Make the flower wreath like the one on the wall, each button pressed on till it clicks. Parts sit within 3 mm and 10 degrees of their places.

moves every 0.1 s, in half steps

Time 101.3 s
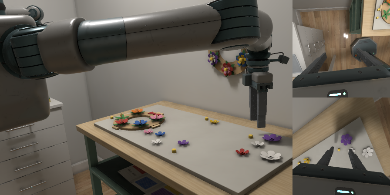C513 R586577466499600500491500400063e541493396 L371528595500600500566500425128e288458577

R574542456
R544544474
R518534489
R506518495
hold
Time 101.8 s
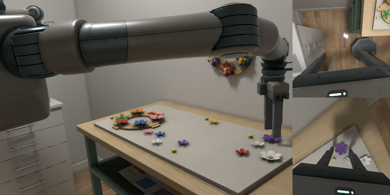C513 R594584462499600500489500401063e541497398 L371528595500600500566500425128e288458577

hold
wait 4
R498498501
hold
hold
R498508499
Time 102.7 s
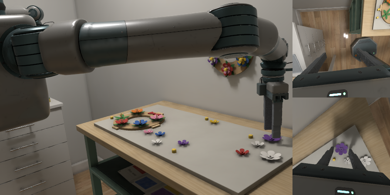C513 R594584462500600500489500401063e541498398 L371528595500600500566500425128e288458577

R498518499500502500497
R498528499
R498530499501502498497
R499522498
R497512497500500500497
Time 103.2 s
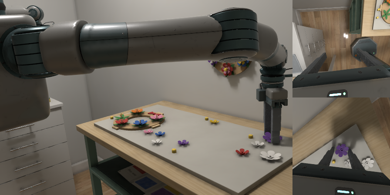C513 R594589462500600500488500401054e541500398 L371528595500600500566500425128e288458577

hold
R498498499500500500497
hold
R500498500500500500497
hold
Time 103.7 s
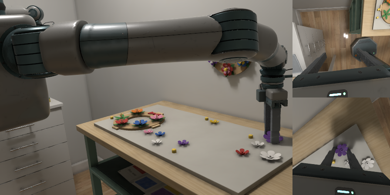C513 R594589462500600500488500401048e541500398 L371528595500600500566500425128e288458577

R499498498500500500497
hold
R499500498500500500497
R499500498
R499502498500500500497
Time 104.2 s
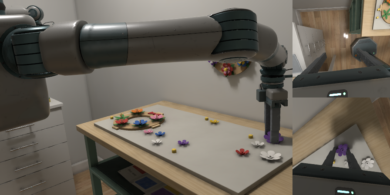C513 R594589462500600500488500401039e541500399 L371528595500600500566500425128e288458577

hold
R499502498500500500497
hold
R499502498500500500497
hold
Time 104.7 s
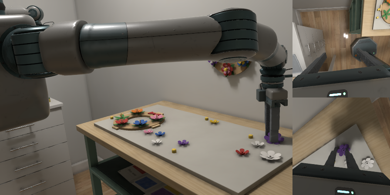C513 R594589462500600500488500401034e541500399 L371528595500600500566500425128e288458577

R499502496500500500497
hold
R499500498502500501531
R499490498
R499480498502504499500
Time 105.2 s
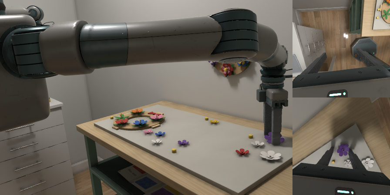C513 R594589462500600500488500401063e541500399 L371528595500600500566500425128e288458577

R501472498501516498500
R499472498501532498500
R501478496500542500500
R502484494500548500500
R505488491500550500500e502492507
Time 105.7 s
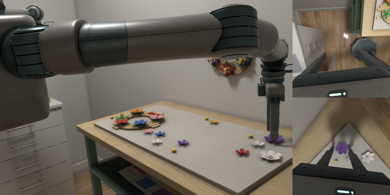C513 R594585461500600500466500406063e541498397 L371528595500600500566500425128e288458577

R505492489500546500500e499492502
R505496491500534500500
R502498494
hold
hold
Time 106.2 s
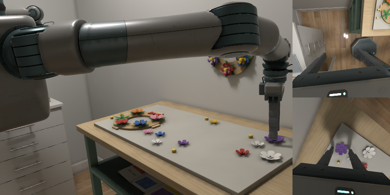C513 R595584460500600500449500414063e541497397 L371528595500600500566500425128e288458577

hold
hold
hold
R498496499
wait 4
R498508499500502500500
R499518498
R499528498
R499530498500502500500
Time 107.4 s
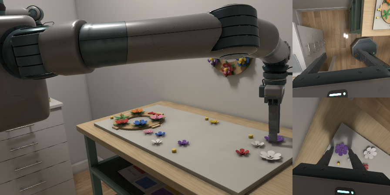C513 R595587460500600500449500414063e541498398 L371528595500600500566500425128e288458577

hold
R498510499
hold
hold
R498498499500500500497
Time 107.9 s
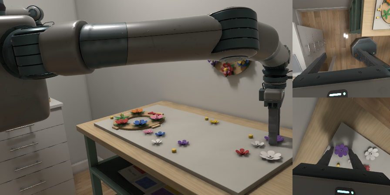C513 R595589460500600500448500415063e541499398 L371528595500600500566500425128e288458577

R499498498500500500496
R499498498500500500497
hold
R498498499500500500497
hold
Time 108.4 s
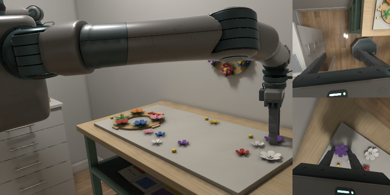C513 R595589460500600500448500415055e541499398 L371528595500600500566500425128e288458577

R498498499500500500497
hold
hold
hold
R499498498500500500497
R499498498500500500496
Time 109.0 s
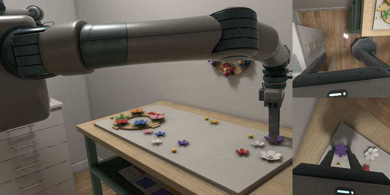C513 R595589460500600500448500415050e541499398 L371528595500600500566500425128e288458577

hold
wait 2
R500482500501500498497
R498462501501500498496
R484434512502500501509
R464416522502500501497
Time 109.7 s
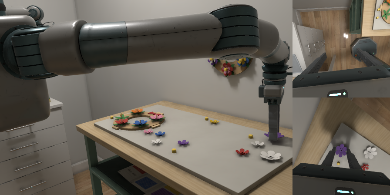C513 R595585461500600500448500415047e541497397 L371528595500600500566500425128e288458577

R434424545
R408446562e500466506
R389472577
R378488584
R376496586
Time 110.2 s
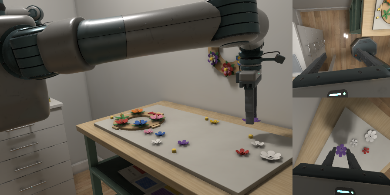C513 R578575472501600500448500415044e541491397 L371528595500600500566500425128e288458577

R373498587499500502497
R373498587499500502496e506488556
R373498587499500502509e505488564
R375498587500500500497e504486575
R375498587e503492578
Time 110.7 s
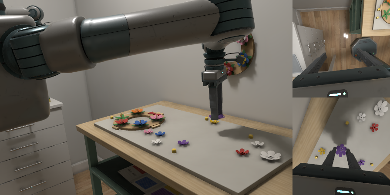C513 R554575490501600500448500415043e542489407 L371528595500600500566500425128e288458577

R376498586e501492586
R376498586e498492589
R374500585501500502500e495496599
R376498586e491498606
R374498585e486494607
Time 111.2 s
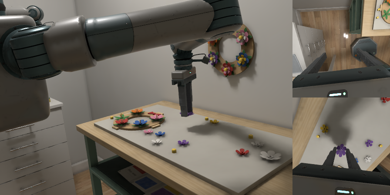C513 R529575507501600500448500415040e541487425 L371528595500600500566500425128e288458577

R376500586
R374500585
R376498586
R376498586
R376498586
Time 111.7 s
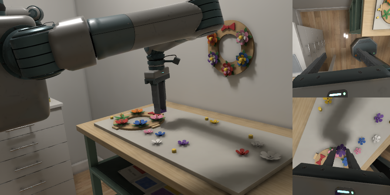C513 R505575524500600500448500415040e536487448 L371528595500600500566500425128e288458577

R376498586e450502623
R376498586e441500624
R376498586e433498624
R376500586
R381502583
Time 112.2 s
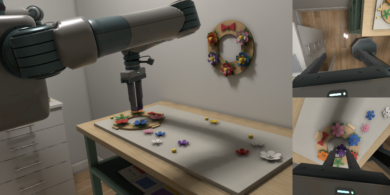C513 R481575541500600499448500415040e525487472 L371528595500600500566500425128e288458577

R389506575
R414516557
R438522540
R466518521
R485510508
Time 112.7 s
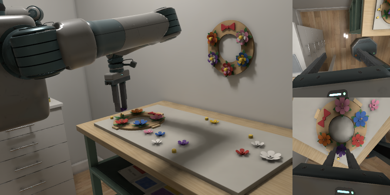C513 R464578553500600499448500415040e514490487 L371528595500600500566500425128e288458577

hold
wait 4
R501498496
hold
hold
R501502496
